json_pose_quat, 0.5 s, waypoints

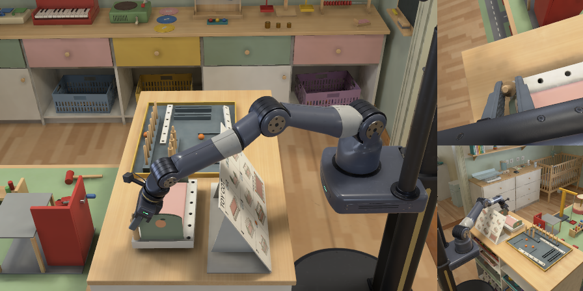R 789 264 111, 50 -1 -87, -1 -100 0, 19. Base. Camera 509 1391 1196, 1 -81 -58, -100 0 -2
{"arm": {"position": [0.789, 0.264, 0.111], "rotation": [0.003, 0.966, -0.005, 0.258], "gripper": 0.019}, "base": [0.000, 0.000, 0.000]}

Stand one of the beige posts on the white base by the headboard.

{"arm": {"position": [0.789, 0.264, 0.108], "rotation": [0.003, 0.966, -0.005, 0.257], "gripper": 0.040}}
